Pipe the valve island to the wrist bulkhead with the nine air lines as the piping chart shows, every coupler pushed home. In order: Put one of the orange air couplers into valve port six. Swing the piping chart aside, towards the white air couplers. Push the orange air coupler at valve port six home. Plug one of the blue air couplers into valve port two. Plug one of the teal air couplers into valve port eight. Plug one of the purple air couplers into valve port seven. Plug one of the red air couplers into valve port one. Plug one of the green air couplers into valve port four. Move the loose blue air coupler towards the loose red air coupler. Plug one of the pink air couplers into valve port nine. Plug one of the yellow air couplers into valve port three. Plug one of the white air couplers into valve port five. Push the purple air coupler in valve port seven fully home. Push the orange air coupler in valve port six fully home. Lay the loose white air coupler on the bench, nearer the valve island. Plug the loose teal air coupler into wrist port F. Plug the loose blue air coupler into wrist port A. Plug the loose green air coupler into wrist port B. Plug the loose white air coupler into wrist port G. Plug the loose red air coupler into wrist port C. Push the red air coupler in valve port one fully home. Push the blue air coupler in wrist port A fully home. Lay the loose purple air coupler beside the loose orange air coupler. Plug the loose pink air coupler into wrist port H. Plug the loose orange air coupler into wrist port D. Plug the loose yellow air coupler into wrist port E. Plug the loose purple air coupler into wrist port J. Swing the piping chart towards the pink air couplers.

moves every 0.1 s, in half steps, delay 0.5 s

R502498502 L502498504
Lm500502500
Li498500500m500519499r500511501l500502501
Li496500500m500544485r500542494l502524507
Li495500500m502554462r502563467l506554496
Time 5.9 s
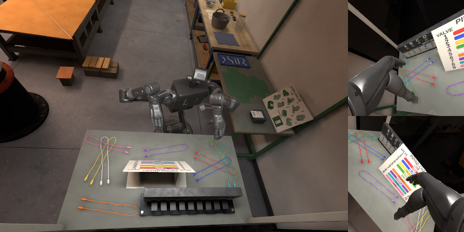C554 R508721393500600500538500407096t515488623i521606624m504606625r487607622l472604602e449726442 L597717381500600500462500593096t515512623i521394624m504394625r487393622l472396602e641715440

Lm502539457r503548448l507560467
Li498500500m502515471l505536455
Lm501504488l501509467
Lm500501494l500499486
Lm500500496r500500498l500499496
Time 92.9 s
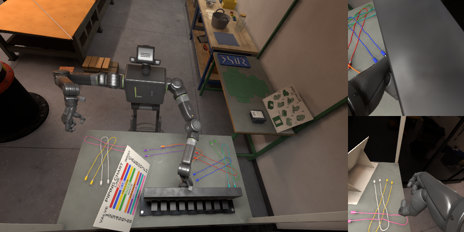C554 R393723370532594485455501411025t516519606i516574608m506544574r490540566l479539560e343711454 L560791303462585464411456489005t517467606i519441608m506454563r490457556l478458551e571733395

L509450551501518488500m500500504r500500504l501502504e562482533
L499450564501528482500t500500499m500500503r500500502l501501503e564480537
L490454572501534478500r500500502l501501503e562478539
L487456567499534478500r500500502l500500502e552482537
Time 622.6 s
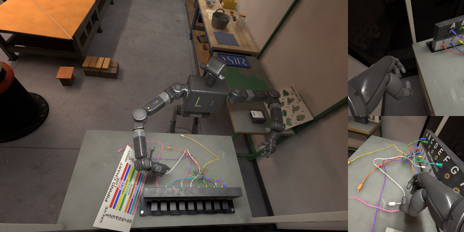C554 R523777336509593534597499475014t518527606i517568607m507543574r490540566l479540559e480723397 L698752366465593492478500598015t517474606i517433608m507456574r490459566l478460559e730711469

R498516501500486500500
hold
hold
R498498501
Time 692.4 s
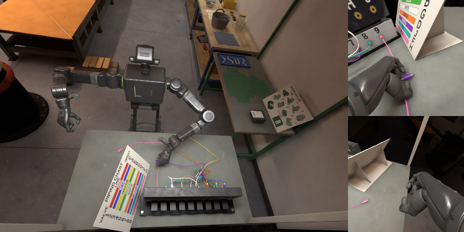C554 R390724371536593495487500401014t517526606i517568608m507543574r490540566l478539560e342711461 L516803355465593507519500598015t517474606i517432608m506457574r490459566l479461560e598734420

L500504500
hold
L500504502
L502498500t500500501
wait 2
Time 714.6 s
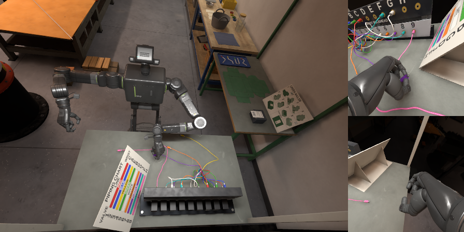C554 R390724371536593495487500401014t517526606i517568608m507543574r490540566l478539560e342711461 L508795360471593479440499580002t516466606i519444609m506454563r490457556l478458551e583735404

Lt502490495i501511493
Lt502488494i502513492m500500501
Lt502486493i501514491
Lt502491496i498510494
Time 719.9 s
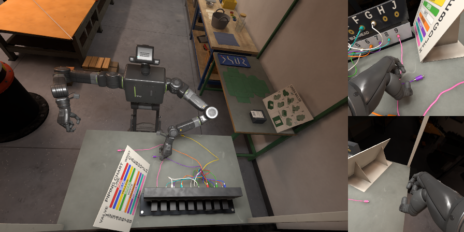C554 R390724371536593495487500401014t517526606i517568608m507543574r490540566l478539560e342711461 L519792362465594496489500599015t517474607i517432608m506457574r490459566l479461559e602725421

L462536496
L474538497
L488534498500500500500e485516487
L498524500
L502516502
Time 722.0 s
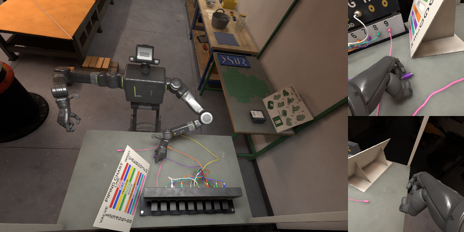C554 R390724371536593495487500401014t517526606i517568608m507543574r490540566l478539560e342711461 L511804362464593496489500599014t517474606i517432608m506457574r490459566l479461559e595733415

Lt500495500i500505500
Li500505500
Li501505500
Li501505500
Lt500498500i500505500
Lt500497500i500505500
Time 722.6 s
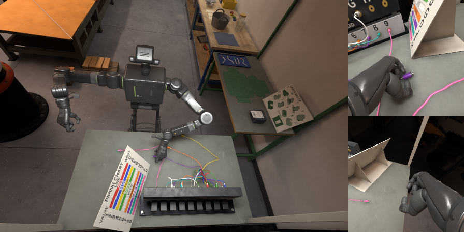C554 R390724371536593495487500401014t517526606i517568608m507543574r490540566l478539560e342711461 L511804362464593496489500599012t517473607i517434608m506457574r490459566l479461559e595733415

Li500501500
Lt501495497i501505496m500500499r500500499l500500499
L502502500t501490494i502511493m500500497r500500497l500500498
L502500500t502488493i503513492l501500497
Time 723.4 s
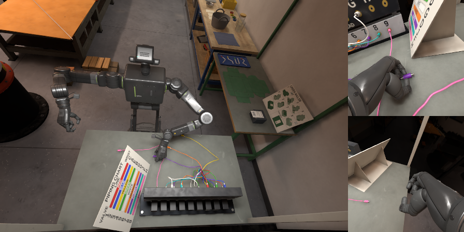C554 R390724371536593495487500401014t517526606i517568608m507543574r490540566l478539560e342711461 L511804362464593496489500599002t517467606i518442608m507457573r490459565l479461559e595733415

L502462500m500500497l500500498
L502460500
L502470500m500500497r500499497l500499498
hold
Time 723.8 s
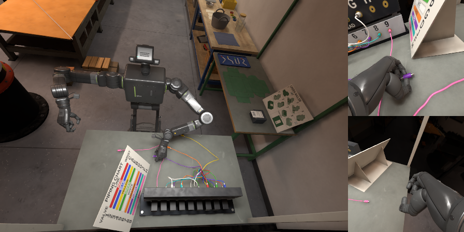C554 R390724371536593495487500401014t517526606i517568608m507543574r490540566l478539560e342711461 L511803362464593496489500599002t518466606i519443608m507456569r490459561l479460555e595733416

hold
Lm500499499r500499499l500499499
hold
hold
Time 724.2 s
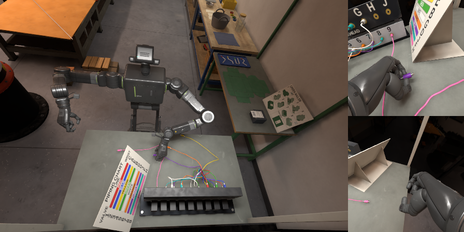C554 R390724371536593495487500401014t517526606i517568608m507543574r490540566l478539560e342711461 L511796362464593496489500599002t518466606i518443608m507456566r490459559l479460553e596730416

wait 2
L502486500502490500500
L502472500504480500500
L500456500506470502500e489484482
L500450498506464502500
L500448494506460502500t500495497i501507496
L501454486506460500500t501493496i502509495
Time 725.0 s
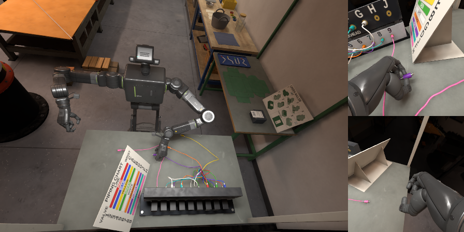C554 R390724371536593495487500401014t517526606i517568608m507543574r490540566l478539560e342711461 L511795362464593496489500599002t518466606i518443608m507455563r490457556l478458551e597729416

L501460478506462500500t501491495i502510494
L501462472506460502500t501490494i502512493
L501464466506460502500t500495497i501508496m500499499
L500466464506460504500t500497498i500506497e461486464
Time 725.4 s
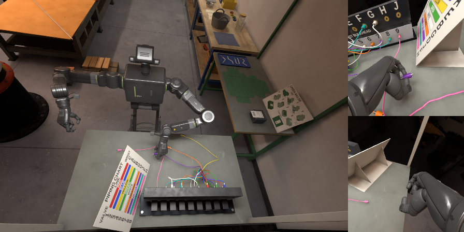C554 R390724371536593495487500401014t517526606i517568608m507543574r490540566l478539560e342711461 L511788361464593493471497596002t518466606i518443608m507455563r490457556l478458551e595727413

L500468460506460504500
L500468458504460504500i501507496
L500470456504460504500
L500472456504460504500
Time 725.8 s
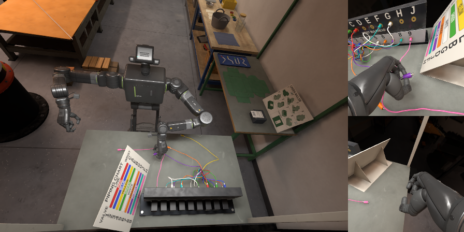C554 R390725371536593495487500401014t517526606i517568608m507543574r490540566l478539560e342711461 L511780357466593487447493584002t518466605i520443607m507455563r490457556l478458551e589726407

L500472456504460504500
L500470456504460504500
L500470456504460504500e455484474
L500472456502460506500e455482476
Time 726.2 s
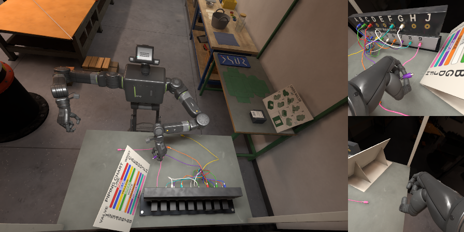C554 R390725370536593495487500401014t517526606i517568608m507543574r490540566l478539560e342711461 L510773349468593481426488566002t517466605i518442608m507454562r490457556l478458551e582723400

L500472454502460506500
L500474452502460506500
L500476448502462506500
L500480444500462504500
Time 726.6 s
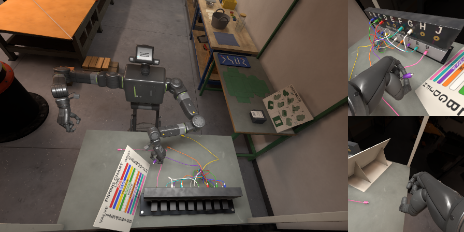C554 R390725370536593495487500401014t517526606i517568608m507543574r490540566l478539560e342711461 L510768340471593476412484544002t517466605i518442608m507454562r490457556l478458551e573722395

L501488436500464504500
L501498432498466504500t501496498i502508495
L503516434498478504500t501494497i502510494
L504528442t501492496i502511493
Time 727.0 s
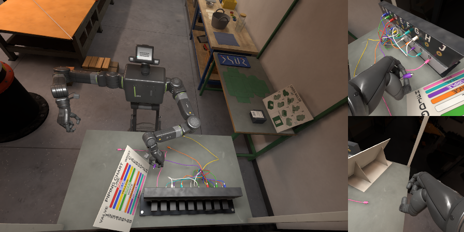C554 R390725370536593495487500401014t517526606i517568608m507543574r490540566l478539560e342711461 L510763331475592470404480518002t517466605i518442608m507454562r490457556l478458551e564720390

L506530454t501491496i503512493
L503522468t501489495i503513492
L503510482t501488494i502515491
Li501514491
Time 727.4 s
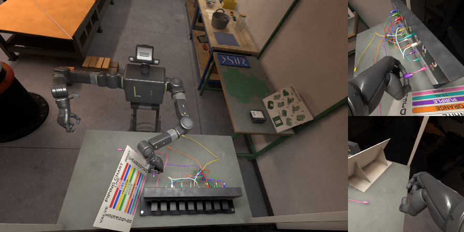C554 R390725370536593495487500401014t517526606i517568608m507543574r490540566l478539560e342711461 L510761318480592465403477494002t518466605i518442608m507454562r490457556l478458551e551718386

Lt502492496i502511494
Lt502497498i500506496
hold
Li497506496
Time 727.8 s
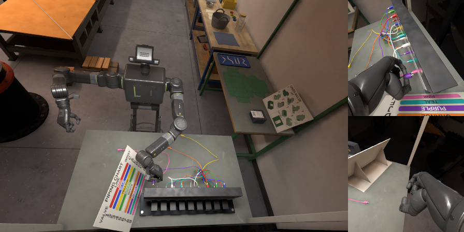C554 R390725370536593495487500401014t517526606i517568608m507543574r490540566l478539560e342711461 L510766308481591464404476490002t517466605i520443607m507454562r490457556l478458551e542719385

hold
L502498504
hold
hold
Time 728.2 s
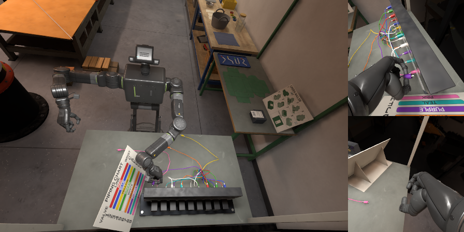C554 R390725370536593495487500401014t517526606i517568608m507543574r490540566l478539560e342711461 L510767307481591464404476490002t517466606i523443607m507454562r490457556l478458551e541719385

hold
hold
hold
L500498492502498500500
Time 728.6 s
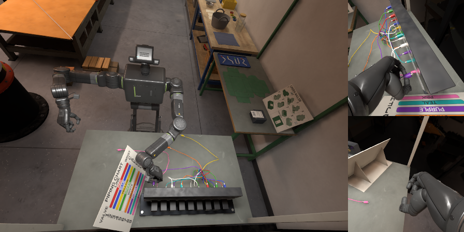C554 R390725370536593495487500401014t517526606i517568608m507543574r490540566l478539560e342711461 L510767307481591463403476490003t518466606i518442607m507454562r490457556l478458551e542719385

L501498484504498500500
L501496482
L502496488
L504498492
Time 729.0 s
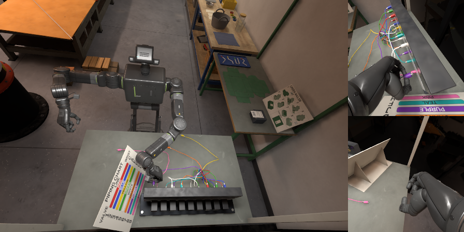C554 R390725370536593495487500401014t517526606i517568608m507543574r490540566l478539560e342711461 L510767307481591463403476490003t518466606i518442607m507454562r490457556l478458551e542719385

L502498496
L502498496
Lt500495498i501509496
L502498496t500493497i502510495
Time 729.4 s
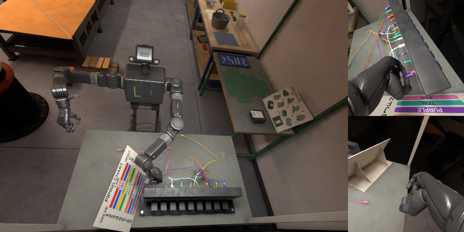C554 R390725370536593495487500401014t517526606i517568608m507543574r490540566l478539560e342711461 L510767305481592465404476489003t518466606i518442607m507454562r490457556l478458551e537718385

Lt501491496i502511494
Lt502490495i503513493
Lt502488494i503514492
Lt502488493i503515491
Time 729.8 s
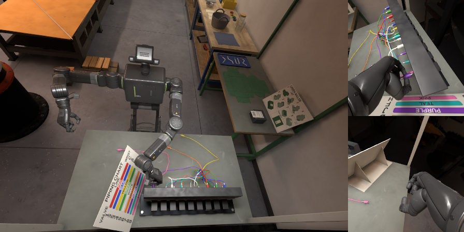C554 R390724371536593495487500401014t517526606i517568608m507543574r490540566l478539560e342711461 L510767304481592465404476489003t518466606i518442607m507454562r490457556l478458551e535718385

hold
Lt503488494
hold
hold
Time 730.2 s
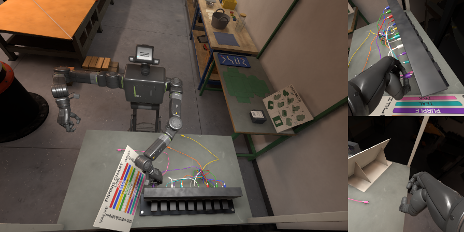C554 R390724371536593495487500401014t517526606i517568608m507543574r490540566l478539560e342711461 L510767304481592465404476489002t517466606i518443607m507454562r490457556l478458551e535718385

hold
hold
L502496504
L502496508
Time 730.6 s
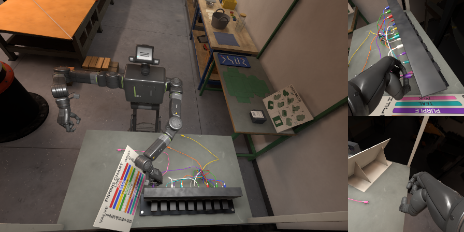C554 R390725370536593495487500401014t517526606i517568608m507543574r490540566l478539560e342711461 L510767303481592465404476489002t517465605i519443607m507454562r490457556l478458551e535718385

L502496510
L502496510502500500500t501489494i502512492
L502496508506500500500t501494497i501508495
L502496506512500502500t500497498i501506497
L502498502514500503500
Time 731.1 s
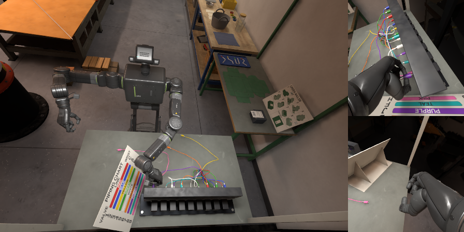C554 R390725370536593495487500401014t517526606i517568608m507543574r490540566l478539560e342711461 L510767303481592465404476489002t518465606i519443607m507454562r490457556l478458551e535718385

L502498500514500501500
L502498500510500500500
L502496498
L504496496
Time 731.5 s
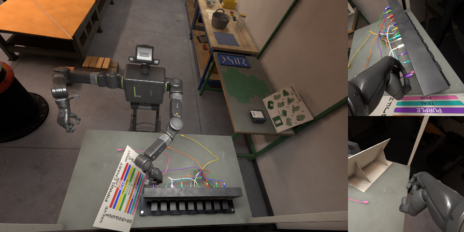C554 R390725370536593495487500401014t517526606i517568608m507543574r490540566l478539560e342711461 L510767305481592467404476488002t518466606i519443607m507454562r490457556l478458551e536718385

L502498496
L504498496
hold
hold
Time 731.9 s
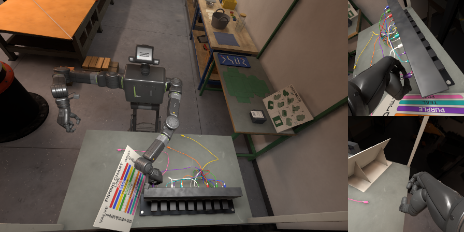C554 R390725370536593495487500401014t517526606i517568608m507543574r490540566l478539560e342711461 L510767305480595475404476486003t518466606i518443608m507454562r490457556l478458551e529716385

L502498500t502494497i502508495
Lt502493496i502510494
Lt502491495i502511493
Lt502489495i502512493
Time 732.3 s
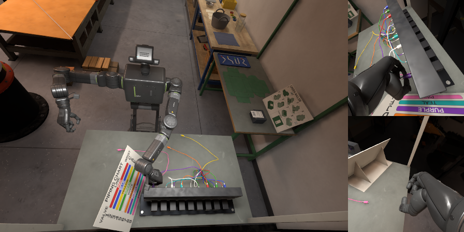C554 R390725370536593495487500401014t517526606i517568608m507543574r490540566l478539560e342711461 L510767304480595475404476486003t517466606i518443608m507454562r490457556l478458551e526715385

Lt502488494i503514492
Lt502487493i502514491
Lt503485492i502516491
hold
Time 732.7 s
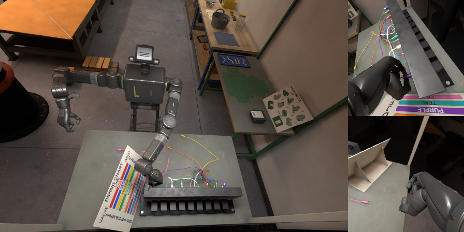C554 R390725370536593495487500401014t517526606i517568608m507543574r490540566l478539560e342711461 L510767304480595475404476486003t517466606i519443607m507454562r490457556l478458551e525715385

L502498502
L502498504
L502498504502500500500
L502500504508500500500t502487493i503514492
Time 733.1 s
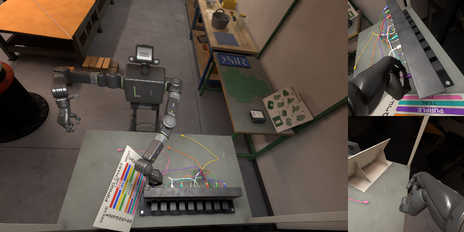C554 R390725370536593495487500401014t517526606i517568608m507543574r490540566l478539560e342711461 L510767304480595475404476486002t517466606i519443607m507454562r490457556l478458551e525715385

L504498506510500500500t501491496i502510495
Lt501494497i501508496e441486512
Le470494507
Le478496505
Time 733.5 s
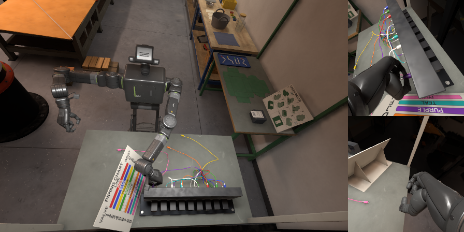C554 R390725370536593495487500401014t517526606i517568608m507543574r490540566l478539560e342711461 L510767304480595475404476486002t517466606i519444607m507454562r490457556l478458551e525715385

Le482496505
hold
Lt502492496i502509495
Lt502493497i502508496
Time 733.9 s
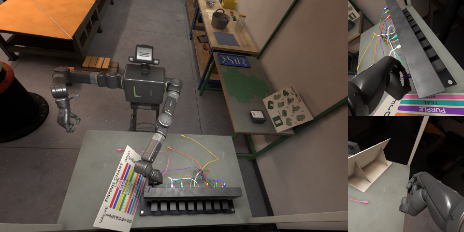C554 R390725370536593495487500401014t517526606i517568608m507543574r490540566l478539560e342711461 L510767304480596480404477485002t517466606i518443608m507454562r490457556l478458551e518713386

L504498502
L504498502500500500500
hold
hold
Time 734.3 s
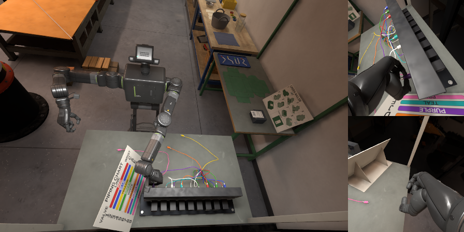C554 R390724370536593495487500401014t517526606i517568608m507543574r490540566l478539560e342710461 L510767304480596480404477485003t517466606i518443608m507454562r490457556l478458551e515712387

hold
L500496508e534512493
L501496516e571522487
L503498522e577522489
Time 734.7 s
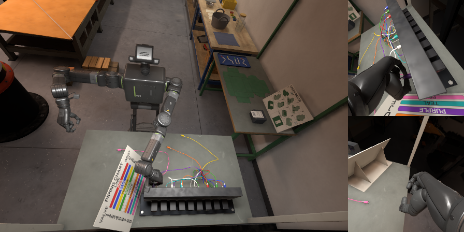C554 R390725370536593495487500401014t517526606i517568608m507543574r490540566l478539560e342711461 L511767304480596480404477485003t517466607i520443608m507454562r490457556l478458551e516713387

L505502522t502492496i501509495e552514494
L501498518t501493496i500508495e532504497
L501498514e518502497
Li501508496e508498498
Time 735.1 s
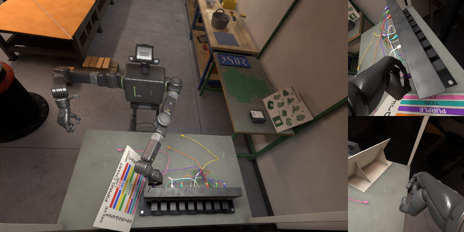C554 R390725370536593495487500401014t517526606i517568608m507543574r490540566l478539560e342710461 L510767304480596480404477485003t518466607i520443608m507454562r490457556l478458551e517713387

hold
hold
hold
hold
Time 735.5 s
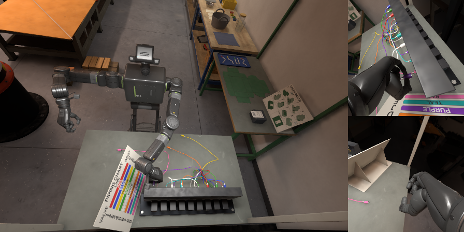C554 R391724370536593495487500401014t517526606i517568608m507543574r490540566l478539560e342710461 L511767308480596480404477485003t518466607i519443608m507454562r490457556l478458551e529717385

hold
L502498506 B502500500
L501498512 B504499500
L503500518 B508499500
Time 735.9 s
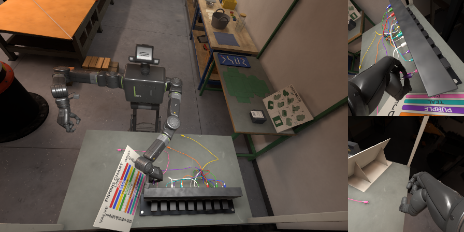C554 R390725370536593495487500401014t517526606i517568608m507543574r490540566l478539560e342711461 L510767309480596480404477485003t518466607i519443608m507454562r490457556l478458551e531716385

L503500522 B511499500
L503500526 B513499500
L505500528 B513498501
L505498530 B514498501
L503498530 B513499500
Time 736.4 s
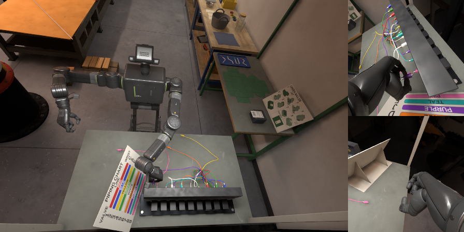C554 R390724370536593495487499401014t517526606i517568608m507543574r490540566l478539560e341711460 L510767309480596480404477485003t518466606i519443608m507454562r490457556l478458551e532717384

L503498526 B512499500
L503498522 B509499500
L503496516 B506499500
hold
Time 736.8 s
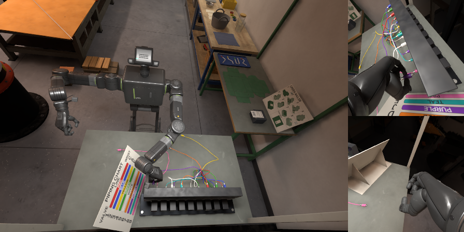C554 R390725364536593495487500401014t517526606i517568608m507543574r490540566l478539560e341711455 L510767308480596480404477485003t518466606i519443608m507454562r490457556l478458551e539719380

hold
hold
hold
hold
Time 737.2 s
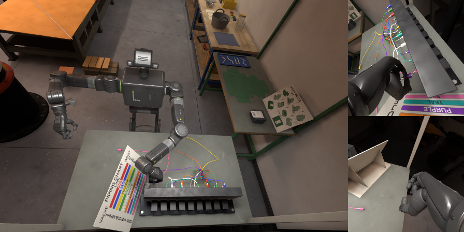C554 R390725359536593495487500401014t517526606i517568608m507543574r490540566l478539560e341711450 L511767308480596480404477485003t518466606i519443608m507454562r490457556l478458551e544721375

hold
hold
hold
hold
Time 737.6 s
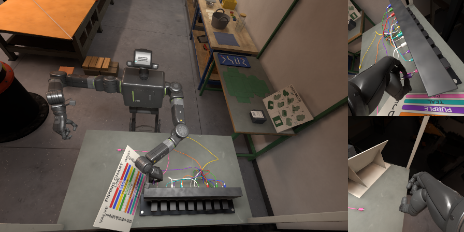C554 R390724359536593495487500401014t517526606i517568608m507543574r490540566l478539560e341711450 L510767309480596480404477485003t518466606i519443608m507454562r490457556l478458551e545721375

hold
hold
L502498496
L502496492
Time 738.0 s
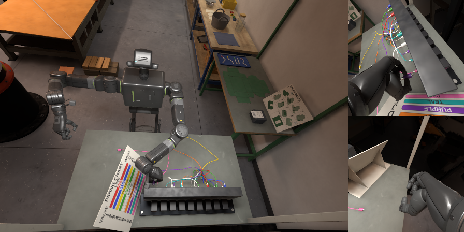C554 R390725359536593495487500401014t517526606i517568608m507543574r490540566l478539560e341711450 L510767308480596480404477485003t518466606i519443608m507454562r490457556l478458551e545721375

L503496488
L503496488
L503496488
L502496490
L502498492
L502498494
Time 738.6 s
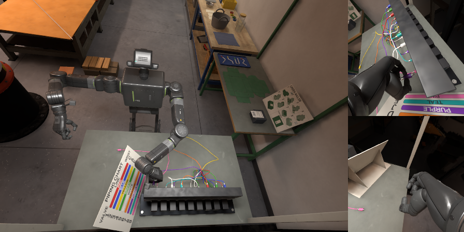C554 R390725359536593495487500401014t517526606i517568608m507543574r490540566l478539560e341711450 L510767308480596480404477485003t518466606i519443608m507454562r490457556l478458551e544721375

hold
L502498498t502492496i501509495
Lt503491496i502510494
Lt503492496i502509495
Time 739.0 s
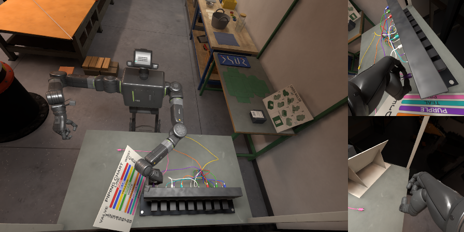C554 R390725359536593495487500401014t517526606i517568608m507543574r490540566l478539560e341711450 L510766305480596480404477485003t518466606i519443608m507454562r490457556l478458551e541720374

Lt503491495i502510494
Lt502489495i501512493
Lt502488494i501513492
Lt503486493i502514491
